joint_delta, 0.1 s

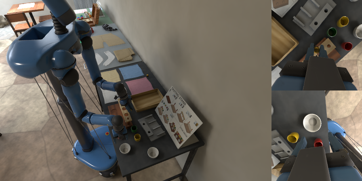R joints 24 -9 121 0 -112 48, 345 -334 942, 1 0 -100, -95 -31 -1, 77. L joints -44 2 112 -4 -91 8, 411 -78 974, 33 -21 -92, -56 -83 -1, 21. Torso joints 781. Base. Camera 481 -965 2015, -1 73 -68, 100 -1 -3

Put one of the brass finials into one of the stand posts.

L454525470504508509479 B500500500
